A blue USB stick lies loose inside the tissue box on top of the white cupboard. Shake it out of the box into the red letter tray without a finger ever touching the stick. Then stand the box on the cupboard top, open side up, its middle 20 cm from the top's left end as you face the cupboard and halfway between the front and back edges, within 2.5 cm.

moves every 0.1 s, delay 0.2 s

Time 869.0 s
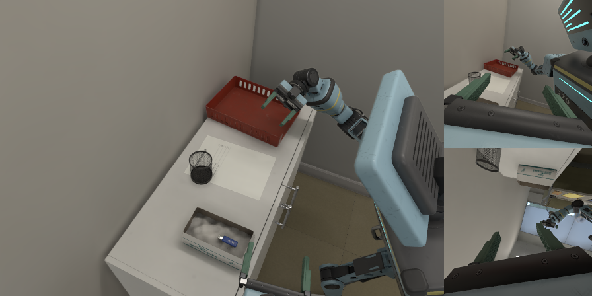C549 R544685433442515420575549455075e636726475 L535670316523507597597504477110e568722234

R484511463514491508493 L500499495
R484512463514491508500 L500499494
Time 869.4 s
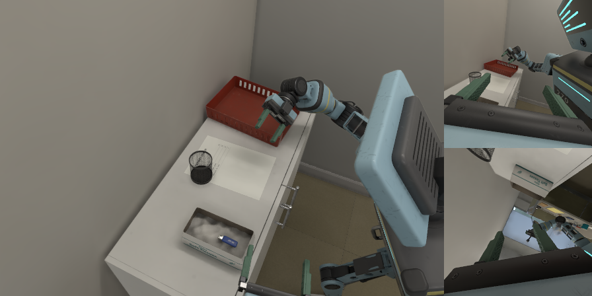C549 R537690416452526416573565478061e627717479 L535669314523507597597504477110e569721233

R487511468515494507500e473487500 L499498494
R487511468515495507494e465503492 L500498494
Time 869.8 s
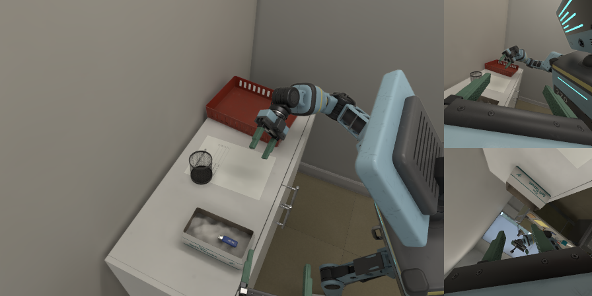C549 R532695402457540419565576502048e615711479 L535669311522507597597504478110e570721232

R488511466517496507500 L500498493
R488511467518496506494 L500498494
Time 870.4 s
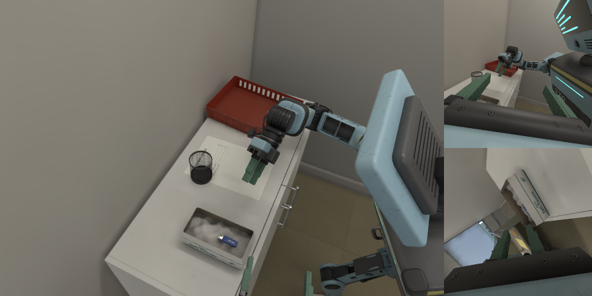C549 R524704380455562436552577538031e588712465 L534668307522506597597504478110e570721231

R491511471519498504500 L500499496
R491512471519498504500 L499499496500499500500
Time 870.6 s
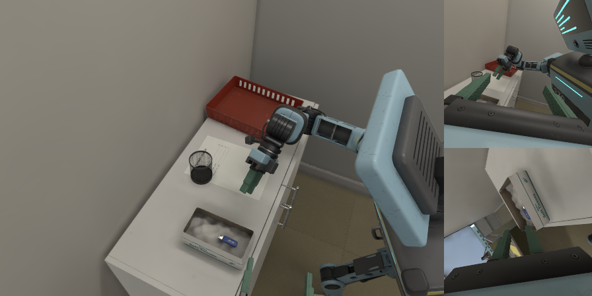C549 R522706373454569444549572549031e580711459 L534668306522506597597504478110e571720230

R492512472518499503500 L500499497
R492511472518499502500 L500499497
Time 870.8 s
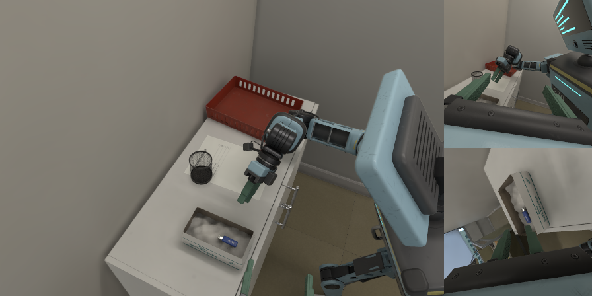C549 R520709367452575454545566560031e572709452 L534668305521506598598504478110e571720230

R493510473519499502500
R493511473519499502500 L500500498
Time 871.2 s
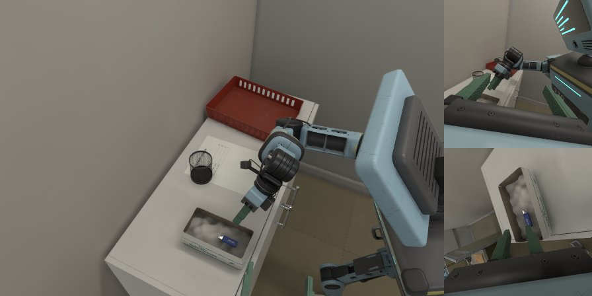C549 R516714354450583476543548577031e560703434 L534667304521506598598504479110e571720229

R495509475518499500500e484475462
R496508477517500500500e487467465 L500500500
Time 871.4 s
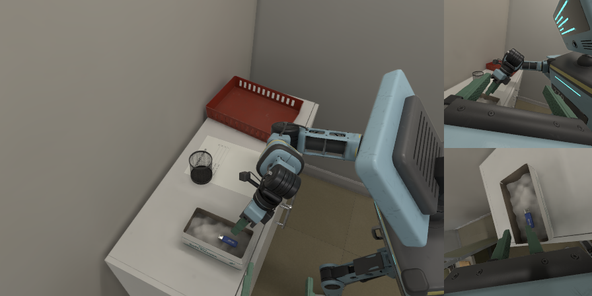C549 R515716349450586487542536583031e556700425 L534667304521506598598504479110e571720229

R496506481515500500500e491469468
R497505486511500500500e495477475
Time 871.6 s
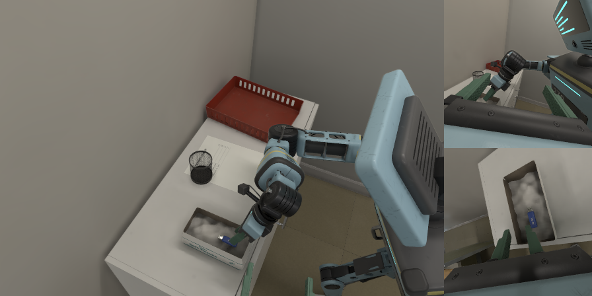C549 R514718344450587499542525587031e553692417 L534667304521506598598504479110e571720229

R498504491507500500500e497484482 L500500500
R500503494504500499500e499490490
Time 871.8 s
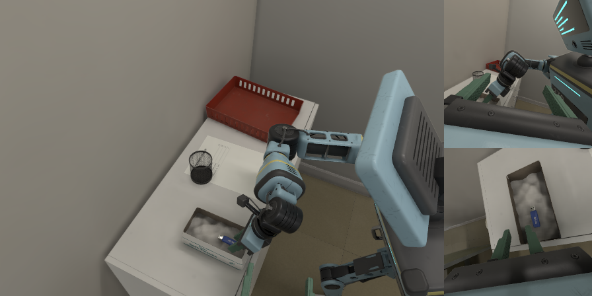C549 R513719340450586507542517589031e552687411 L534667304521506598598504479110e571720229

hold
hold
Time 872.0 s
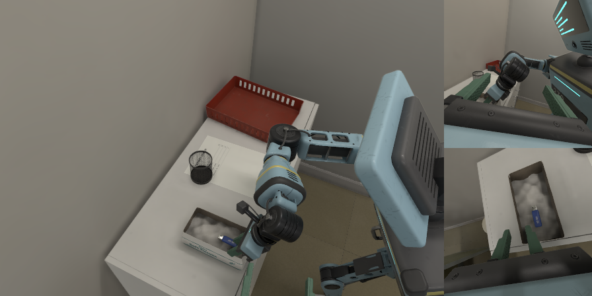C549 R513720339450586511542513590031e551685408 L534667304521506598598504479110e571720229

hold
hold
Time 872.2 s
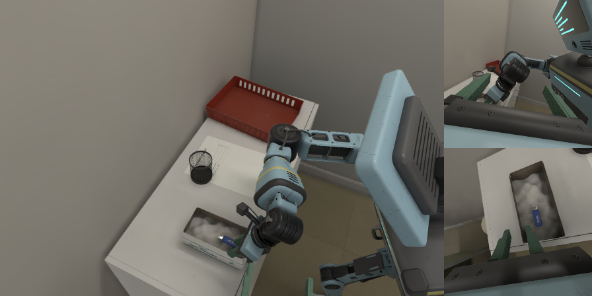C549 R513720339450586511542513590031e552684408 L534667304521506598598504479110e571720229

R499506500
R498513499
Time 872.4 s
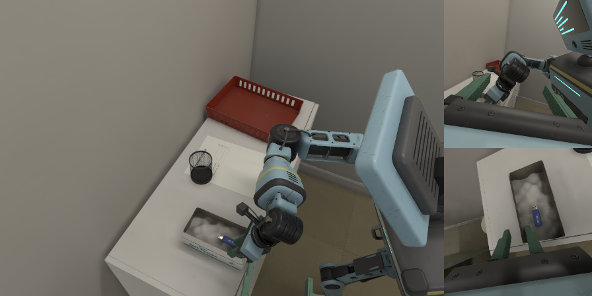C549 R513720339450586510542513590031e552684408 L534667304521506598598504479110e571720229

R496522500
R493527500
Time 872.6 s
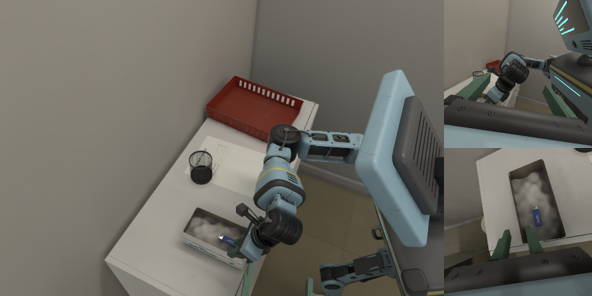C549 R513723339451586511542513590031e552686408 L534667304521506598598504479110e571720229

R492527500
R493523500500499500500
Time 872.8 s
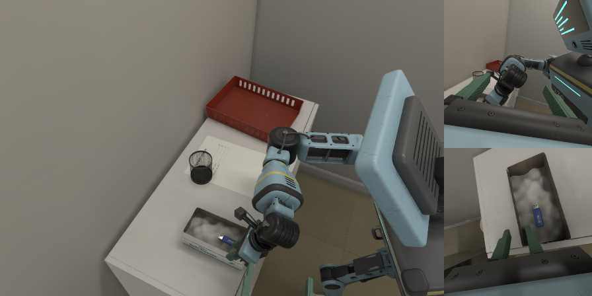C549 R511729339451586511542513590031e552689408 L534667304521506598598504479110e571720229

R495516500
R497510500
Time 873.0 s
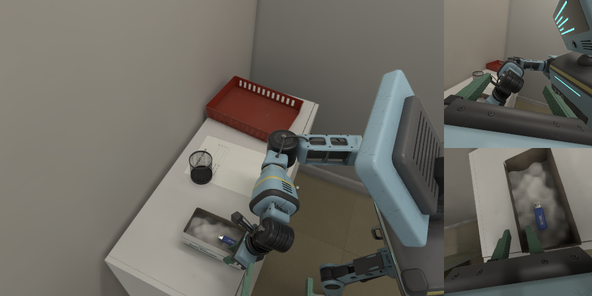C549 R510734338451586510541513590031e552693408 L534667304521506598598504479110e571720229

R498505500
hold
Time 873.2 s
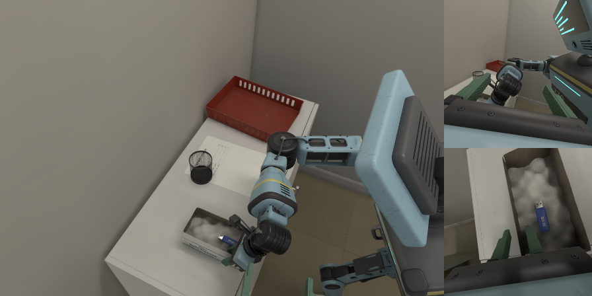C549 R509736339451586510541513590031e552694408 L534667304521506598598504479110e571720229

hold
R501500500500500500469
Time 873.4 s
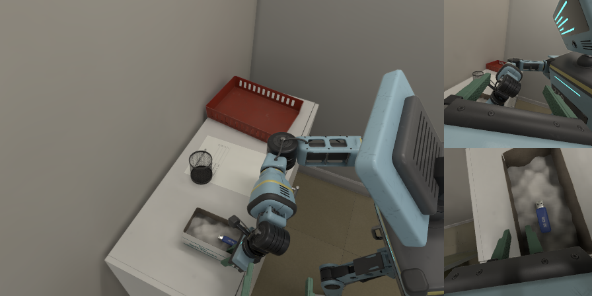C549 R509737339451586510541513590031e552694408 L534667304521506598598504479110e571720229

hold
hold
hold
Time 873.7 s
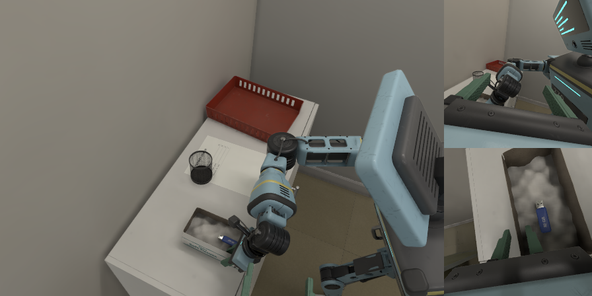C549 R509737339450586510541513590018e552694408 L534667304521506598598504479110e571720229

hold
hold
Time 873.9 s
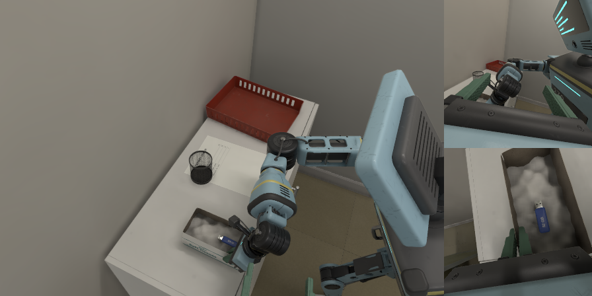C549 R509736339451586511541512590004e552694408 L534667304521506598598505479110e571720229

hold
hold
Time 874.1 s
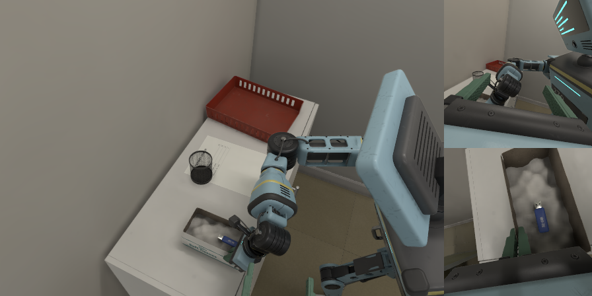C549 R509736339451586512541511590004e552693407 L534667304521506598598504479110e571720229

R499497500e500496504
R499490501
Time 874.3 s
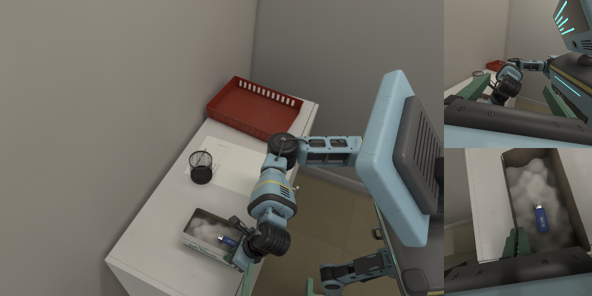C549 R509736339451586512541511590004e552693407 L534667304521506598598504479110e571720229

R501479505
R504472508
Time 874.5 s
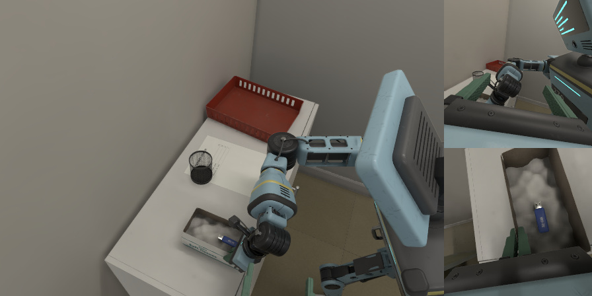C549 R509735339451586511541512590004e552692409 L534667304521506598598504479110e571720229

R505475509
R504483507
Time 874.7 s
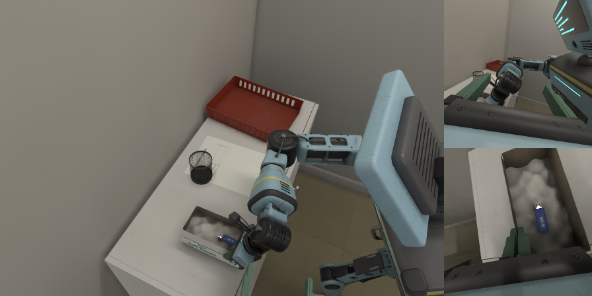C549 R509730340451586510541513590004e552689410 L534667304521506598598504479110e571720229

R501491504
hold
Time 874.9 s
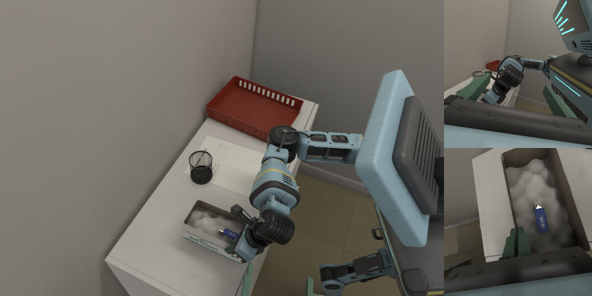C549 R511725342451586510541513590004e552688412 L534667304521506598598504479110e571720229

hold
hold
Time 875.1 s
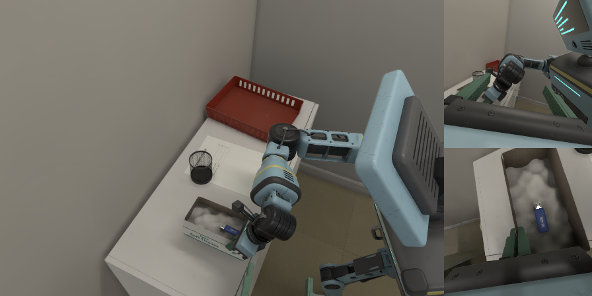C549 R511723343451586510541513590004e552687412 L534667304521506598598504479110e571720229

R502495505498501502500
R505490512495503503500
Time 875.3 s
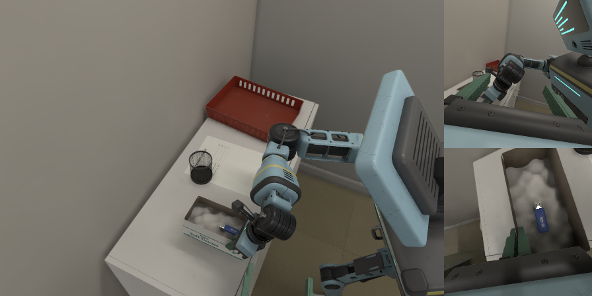C549 R511723343451586510541513590004e552687412 L534667304521506598598504479110e571720229

R508483522491505504500e506496529
R510476530488507505500e510496540
